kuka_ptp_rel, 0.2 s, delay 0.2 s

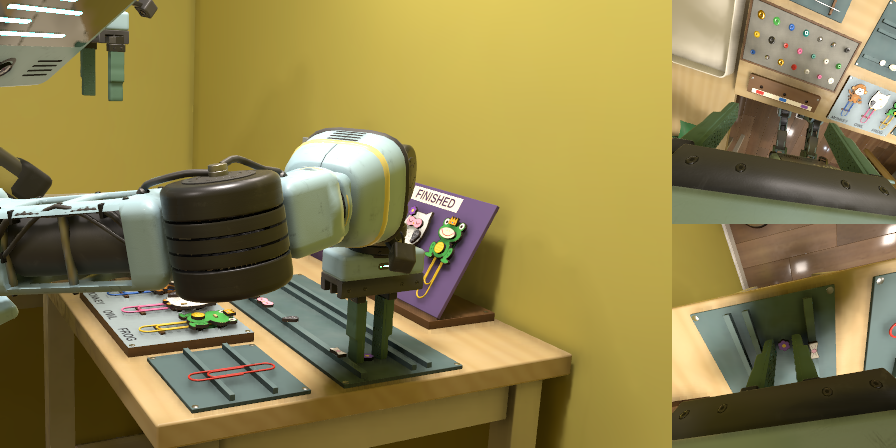R joints 148 61 -105 97 -80 92 -51, 542 -375 6, 0 1 -100, -100 7 0, 22. L joints 168 38 -84 96 128 -115 68, 425 193 264, 0 0 -100, 0 -100 0, 110. Torso joints 235. Base. Camera -38 -1115 346, 57 80 -20, 82 -57 5

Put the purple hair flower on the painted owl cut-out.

R: PTP_REL {A1 0.28, A2 -0.07, A3 0.25, A4 -0.16, A5 0.22, A6 0.48, A7 -0.03}
R: GRIP(10.2)
